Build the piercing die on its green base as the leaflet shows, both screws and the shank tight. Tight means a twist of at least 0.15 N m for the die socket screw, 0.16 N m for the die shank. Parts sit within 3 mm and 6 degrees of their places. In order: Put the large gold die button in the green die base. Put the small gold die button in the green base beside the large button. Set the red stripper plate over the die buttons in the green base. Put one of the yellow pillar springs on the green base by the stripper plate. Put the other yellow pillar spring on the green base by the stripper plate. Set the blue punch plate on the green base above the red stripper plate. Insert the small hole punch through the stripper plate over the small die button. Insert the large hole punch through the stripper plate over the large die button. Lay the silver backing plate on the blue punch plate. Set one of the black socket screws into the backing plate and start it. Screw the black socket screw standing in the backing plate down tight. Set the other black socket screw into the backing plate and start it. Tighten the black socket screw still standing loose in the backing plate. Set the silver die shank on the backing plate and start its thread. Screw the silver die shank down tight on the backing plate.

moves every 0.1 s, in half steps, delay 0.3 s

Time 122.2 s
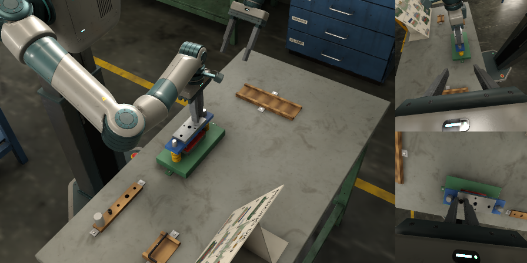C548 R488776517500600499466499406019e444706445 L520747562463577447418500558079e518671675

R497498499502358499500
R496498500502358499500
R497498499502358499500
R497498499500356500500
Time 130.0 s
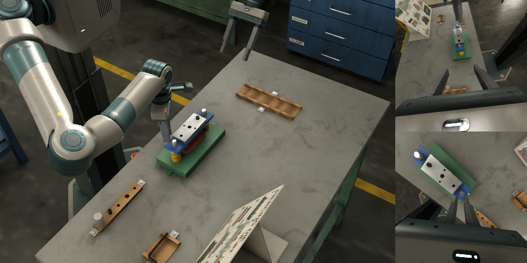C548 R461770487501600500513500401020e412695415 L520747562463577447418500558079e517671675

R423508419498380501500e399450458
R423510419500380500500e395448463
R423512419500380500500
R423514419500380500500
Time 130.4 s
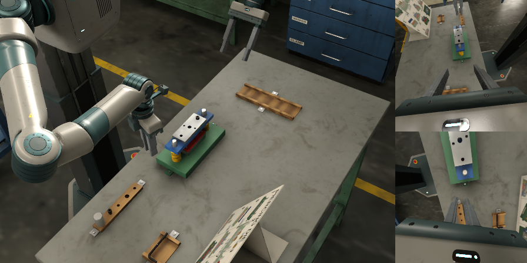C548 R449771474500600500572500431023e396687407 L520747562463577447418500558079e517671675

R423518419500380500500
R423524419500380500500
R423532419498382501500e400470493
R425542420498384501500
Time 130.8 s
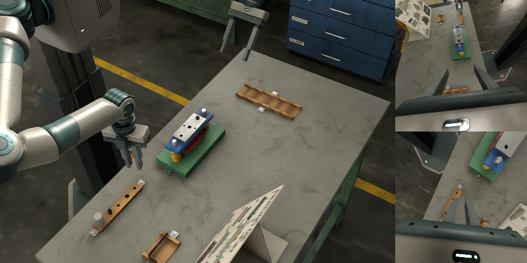C548 R437773460501600500600499491023e377680402 L520747562463577447418500558079e518671675

R429552424498390501500
R444562439500410500500
R457566456500432500500
R474558474500460500500
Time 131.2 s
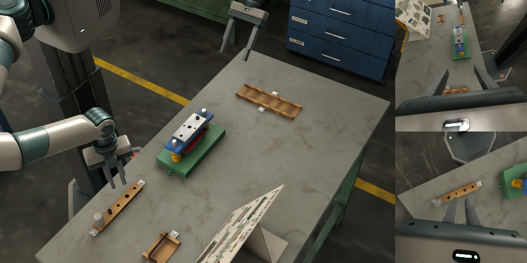C548 R425779447500600500584500554023e361676402 L520747562463577447418500558079e518671675

R485544488
R495524496
hold
R498502501
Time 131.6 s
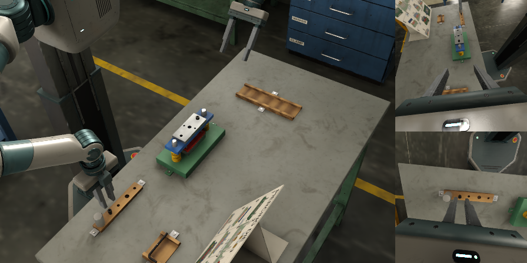C548 R418789440500600501559500581023e356678402 L520747562463577447418500558079e518671675

hold
hold
hold
hold
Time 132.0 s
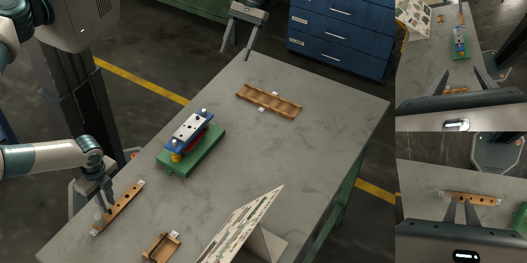C548 R418791440500600500558500581023e356679402 L520747562463577447418500558079e518671675

R499498503
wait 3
R499518503
R499536503
R498542504e526516500
R499534503e522514500
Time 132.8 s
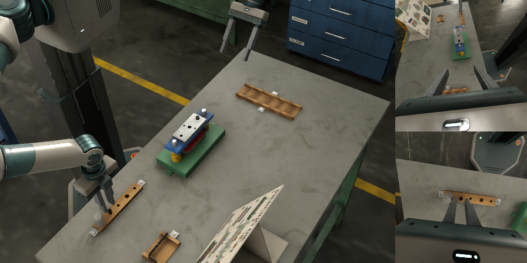C548 R418791440500600500558500581023e357679402 L520747562463577447418500558079e518671675

R499520503
hold
hold
hold
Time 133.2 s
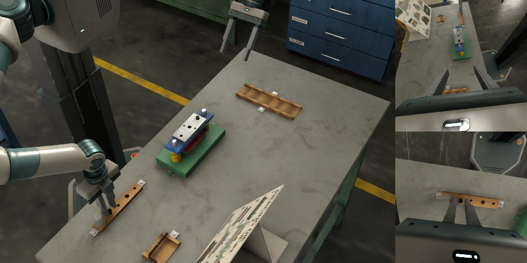C548 R419798440500600501558500581023e360682402 L520747562463577447418500558079e518671675

R497500499499500498477
hold
hold
hold
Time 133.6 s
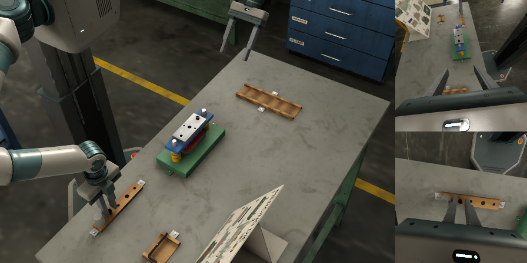C548 R419798440500600500558500581023e360682402 L520747562463577447418500558079e518671675

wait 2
R499476503500498500500
R503452505500496500500
R513416516500490500500
R524396530500484500500
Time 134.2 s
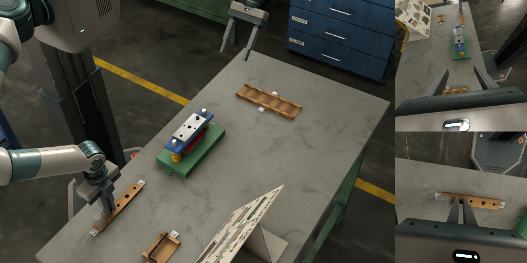C548 R418798440500600500558500581012e360682402 L520747562463577447418500558079e518671675

R542390547500472500500e546456494
R556398561499462503500
R568412572499454503500
R573428579501450502500
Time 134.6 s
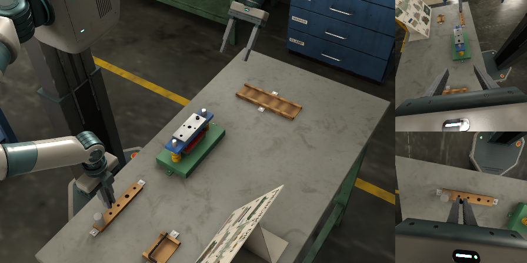C548 R421786443501600500553500585012e360676402 L520747562463577447418500558079e518671675

R574442581500450500500
R574452581500450500500
R574460581500450500500e636478522
R574468581502448499500e634478530
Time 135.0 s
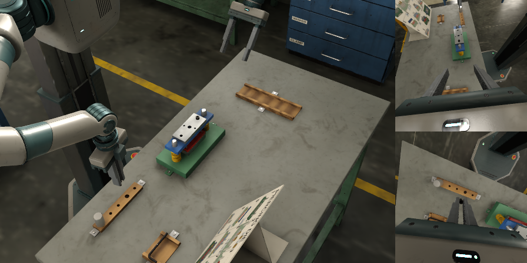C548 R432772454500600500530500595012e377671401 L521747562463577447418500558079e518671675

R574474581502448499500
R575478580502448499500
R574482581500450500500
R574486581500450500500
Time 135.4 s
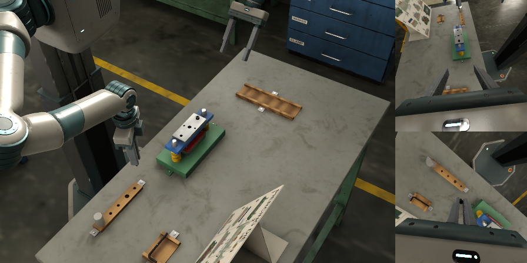C548 R445765467500600500502500600012e399668405 L520747562463577447418500558079e518671675

R574490581500450500500
R575494580502450499500e611490564
R574500578502450499500e603496567
R569508574502452499500e593504566
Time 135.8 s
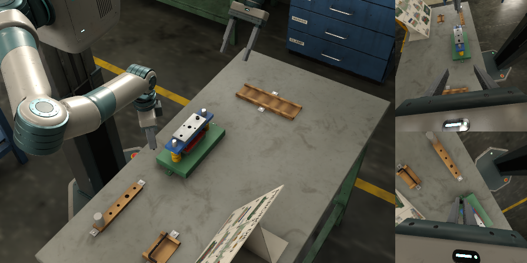C548 R457763480499600500473500596012e419666413 L520747562463577447418500558079e517671675

R558520565501458497500e576516558
R544532550501468497500
R527536530501480497500
R511532514
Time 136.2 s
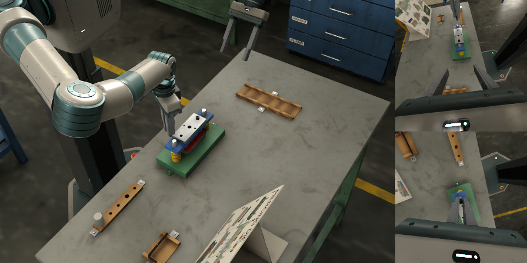C548 R470763493499600500448500585012e435666424 L521747562463577447418500558079e517671675

R500522504
R497510499
hold
hold
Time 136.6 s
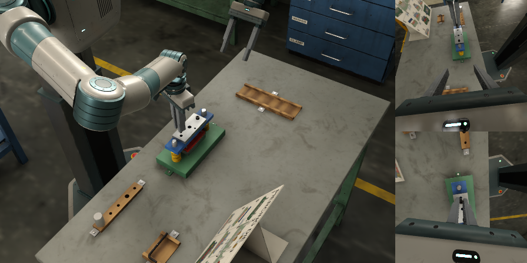C548 R475769498500600500438500579012e439670428 L521747562463577447418500558079e518671675

hold
hold
hold
R496498498
hold
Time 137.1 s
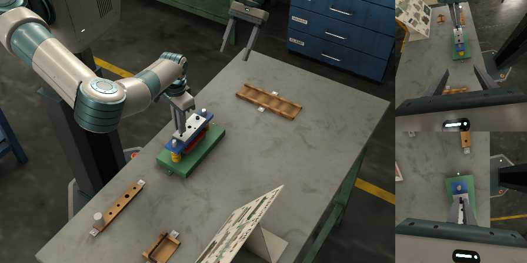C548 R475770498500600500438500579012e439670428 L520747562463577447418500558079e517671675

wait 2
R496506500
R494514502
R494522502
R496524500
R497522499
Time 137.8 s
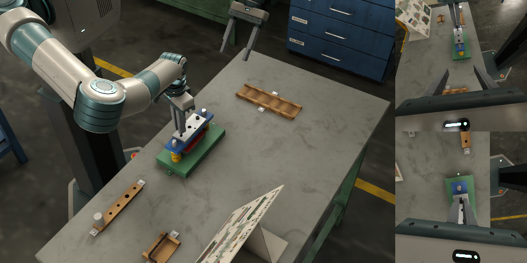C548 R474770498500600500438500579012e439671428 L520747562463577447418500558079e517671675

R497520499
hold
hold
hold
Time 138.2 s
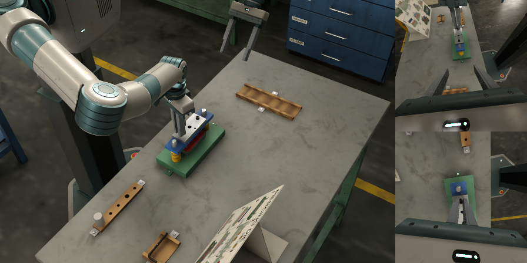C548 R474774498500600500438500579012e439674428 L520747562463577447418500558079e517671675

hold
R495492503
R495478503
R495470503
R495464503
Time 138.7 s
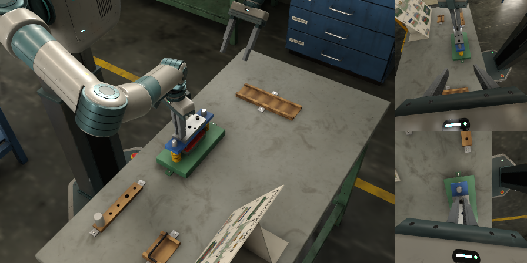C548 R475775498500600499438501579011e439674428 L520747562463577447418500558079e517671675

R494468502
hold
hold
R499500498
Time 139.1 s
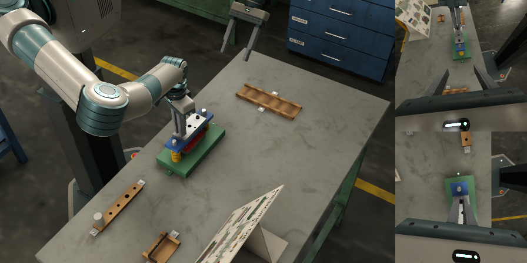C548 R474771498500600500438500579011e439671428 L521747562463577447418500558079e517671675

hold
hold
hold
hold
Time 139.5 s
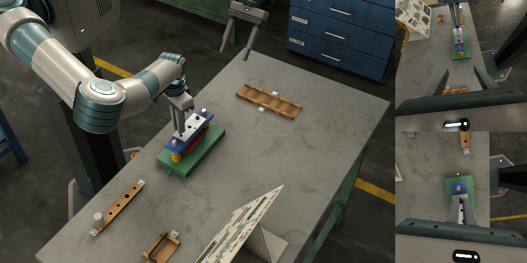C548 R474770498500600500438500579011e439671427 L520747562463577447418500558079e518671675

hold
R497506499
R497514499
R497520499
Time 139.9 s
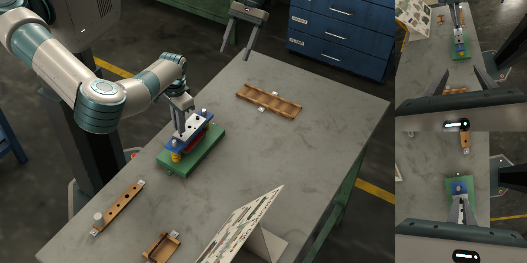C548 R474770498500600500438500579011e439671428 L520747562463577447418500558079e517671675

R497522499
R496522500
R496518500
R496512500
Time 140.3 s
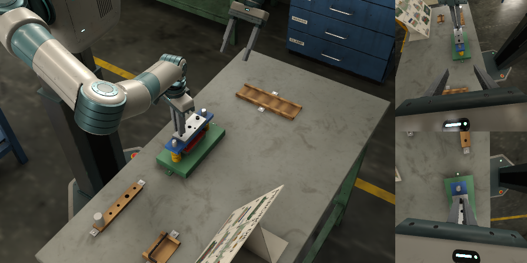C548 R474772498500600500438500579011e439673428 L521747562463577447418500558079e518671675

hold
hold
R493492504
R493478504
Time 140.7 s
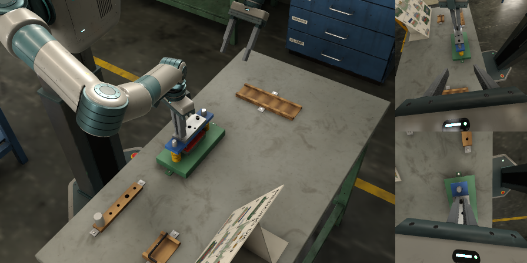C548 R475775498501600499438501579012e439674428 L521747562463577447418500558079e518671675

R493470504
R493464504
R495468503
hold
hold
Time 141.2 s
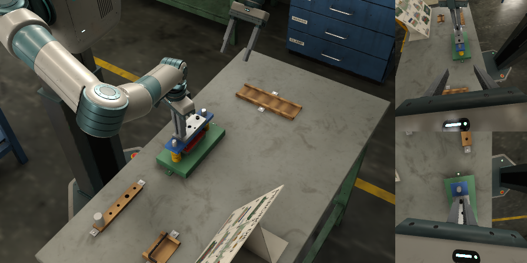C548 R475774498500600500438500579012e439673428 L521747562463577447418500558079e517671675

hold
hold
R497498499
hold
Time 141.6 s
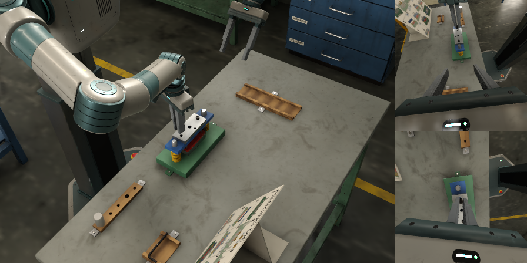C548 R474770499500600500438500579011e439671428 L520747563463577447418500558079e517671675

hold
hold
hold
hold
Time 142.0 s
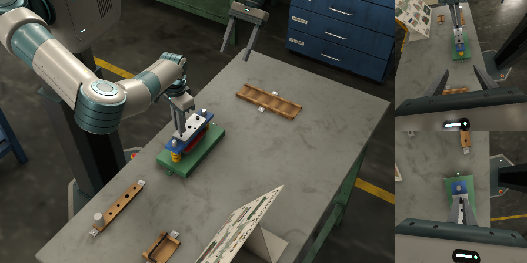C548 R474770498500600500438500579011e439671428 L520747562463577447418500558079e517671675

R499506498
R499514498
R497520499
R497520499
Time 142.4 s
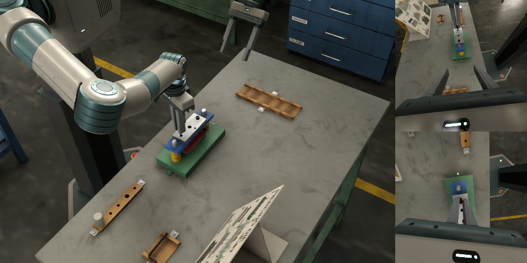C548 R474770498500600500438500579011e439671428 L521747562463577447418500558079e518671675

R497520499
R497518499
hold
hold
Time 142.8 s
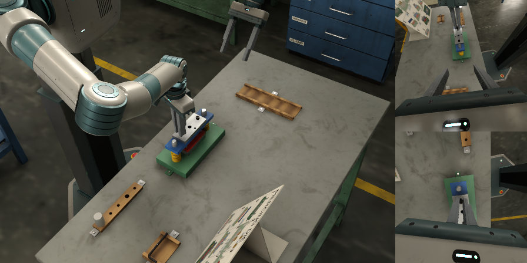C548 R474774498500600500438500579011e439674428 L520747562463577447418500558079e517671675

hold
R497504502500546500500e500508500
R497504502500590500500
R497504502500626500500
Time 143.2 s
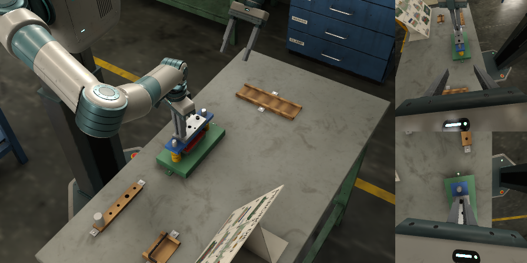C548 R475775498500600500438500579011e439674428 L520747562463577447418500558079e517671675

R497504502502638499500
R497502502502642499500
R498502501502644499500
R498502501502644499500
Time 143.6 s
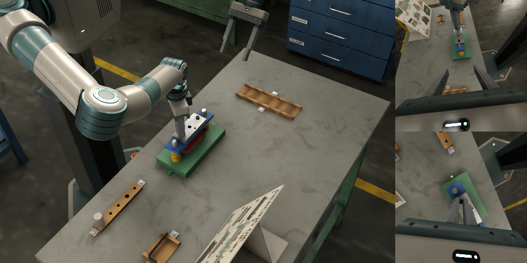C548 R475775498500600499490501600011e438678427 L520747562463577447418500558079e517671675

R498502501502644499500
R500502500502644499500e482542498
R500502500502646499500
R500502500502646499500
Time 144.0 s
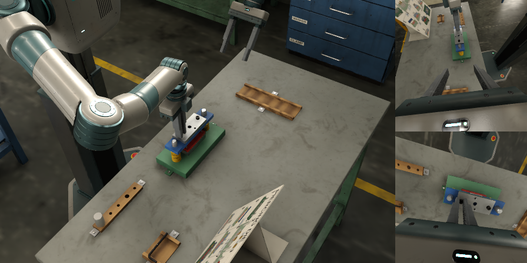C548 R475775498500600499565501576011e435686427 L520747562463577447418500558079e517671675

R499502498502646499500
R499502498502644499500
R499502498501644497500
R498502497499644498500e481544503
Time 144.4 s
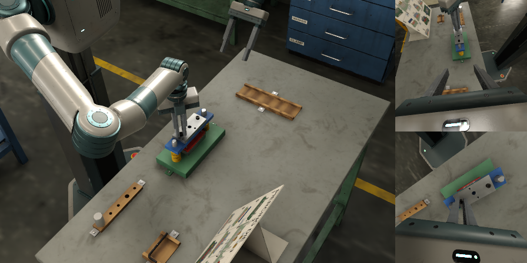C548 R475775498499600500600501506011e432692426 L520747562463577447418500558079e518671675

R498502497499644498500
R498502497500644500500
R496502498499644498500
R495502496499646498500
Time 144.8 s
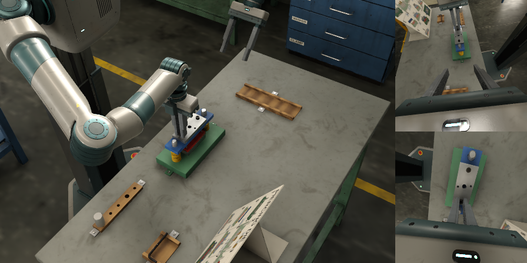C548 R475775498500600500574500432011e429700427 L520747562463577447418500558079e518671675

R495502496499646498500
R493502497500646500500e480550513
R493500497500644500500
R494500499500644500500
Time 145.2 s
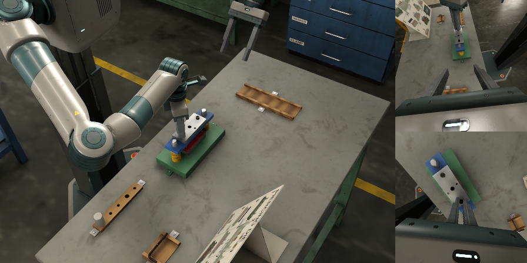C548 R475775498500600500502500400011e425708428 L521747562463577447418500558079e518671675

R494500499500644500500
R493500500500644500500
R493500500500638500500
R493500500500600500500
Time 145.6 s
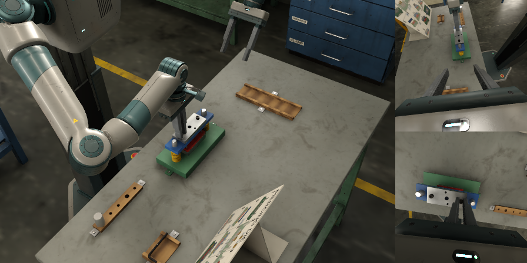C548 R475775498500600500429500429011e422716431 L521747562463577447418500558079e518671675

R493500500501556502510
R493500500501522502507
hold
hold
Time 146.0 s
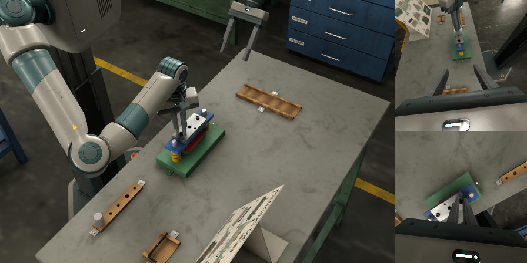C548 R475775498500600500401500483016e420723435 L521747562463577447418500558079e518671675

R499498498500494500500e507484493
R499498498500456500500e520450475
R499498498500412500500
R499498498500378500500e525430469
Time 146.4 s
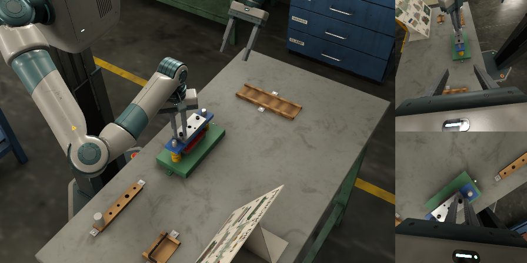C548 R474775498500600500401500485018e420724435 L520747562463577447418500558079e518671675

R497498499502364499500
R497498499502360499500
R497498499500358500500
R497498499500356500500
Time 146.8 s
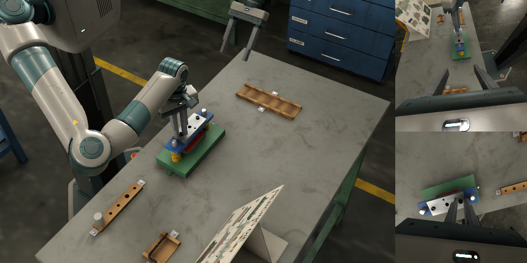C548 R475775498500600499424500435018e424713430 L520747562463577447418500558079e518671675

R499498498500356500500
R499498498501360502500
R497498499501362502500
R498498501500362500500
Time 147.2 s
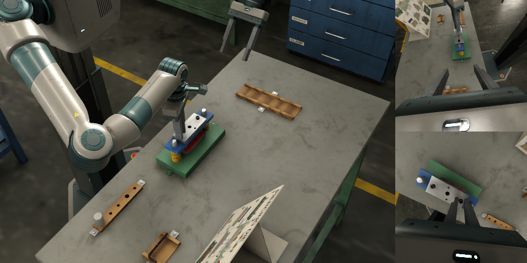C548 R475775498500600499495499400018e426705428 L520747562463577447418500558079e518671675

R498498501502360499500
R498498501502358499500
R497498499500356500500
R497498499500356500500
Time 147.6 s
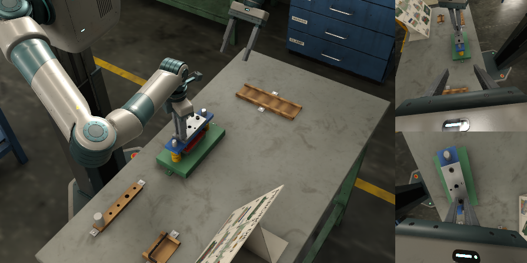C548 R475775498500600500567500425018e429698427 L520747562463577447418500558079e518671675

R496498500500356500500
R496498500500358500500
R496498500500358500500
R497498499500358500500
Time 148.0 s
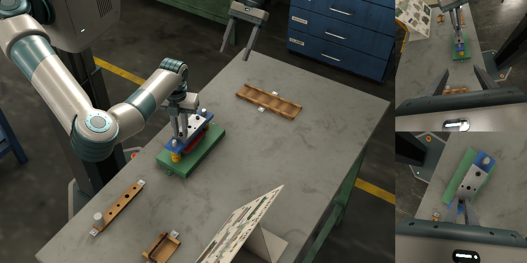C548 R475775498500600500600500497018e432692426 L520747562463577447418500558079e518671675

R497498499500358500500
R497498499500356500500
R497498499500356500500e522454508
R497498499500356500500
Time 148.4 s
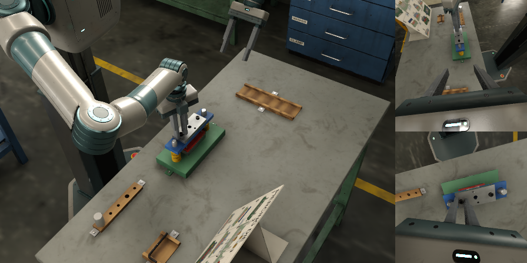C548 R475775498500600500572500570018e434685426 L520747562463577447418500558079e518671675

R497498499500358500500
R497498499500358500500
R496498498500362500500
R496498498500398500500
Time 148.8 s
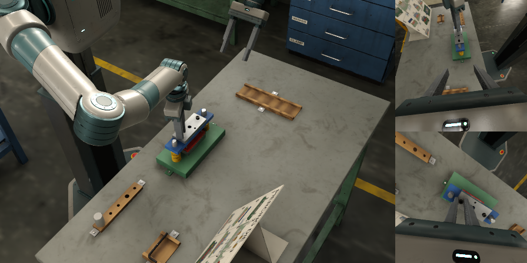C548 R475775498500600500499500600018e438678427 L520747562463577447418500558079e517671675

R497498499500440500500
hold
R497498499500494500482
hold
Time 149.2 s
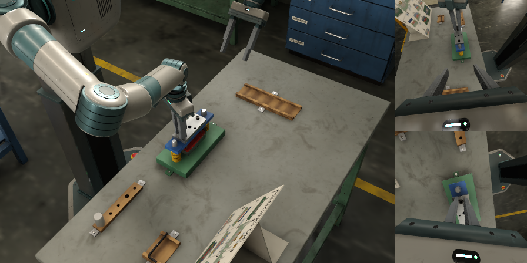C548 R475775498500600500441500581018e439673428 L520747562463577447418500558079e517671675

hold
hold
hold
hold
R497498499500544500500
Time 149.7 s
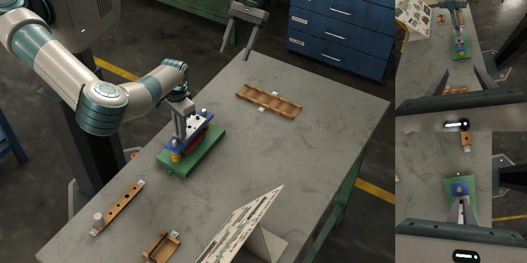C548 R475775498500600500439500579012e440673428 L520747562463577447418500558079e517671675

R497498499500590500500
R497498499500626500500e491528497
R497498499500638500500
R497498499500640500500
R497498499500642500500
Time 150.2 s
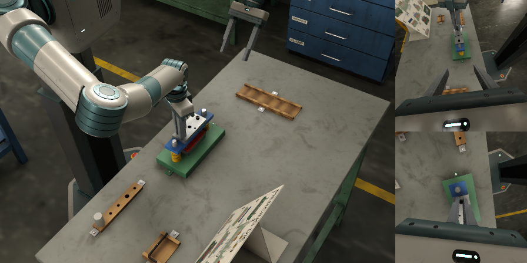C548 R475775498500600500463500593011e438676427 L520747562463577447418500558079e517671675

R497498499500642500500
R497498499500644500500
R497498499500644500500
R497498499500644500500
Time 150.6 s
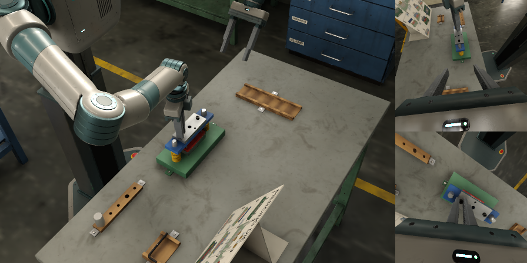C548 R475775498500600500530500595011e437681427 L520747562463577447418500558079e517671675

R497498499500642500500
R497498499500642500500e484540501
R497498499500642500500
R497498499500644500500
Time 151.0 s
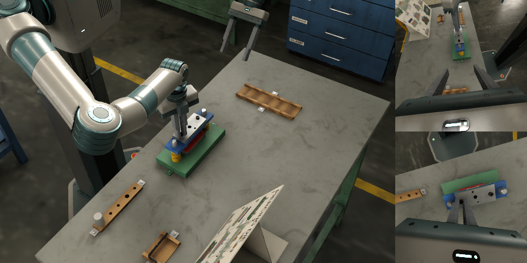C548 R475775498500600500594500534011e433690426 L520747562463577447418500558079e517671675

R497498499500644500500
R497498499500644500500
R497498499500642500500e485542507
R496498500500642500500
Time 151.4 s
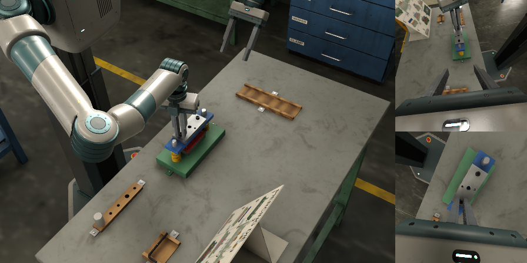C548 R475775498500600500590500456012e430697426 L520747562463577447418500558079e517671675

R496498500500642500500
R496498500500644500500
R496498500500644500500
R496498500500644500500
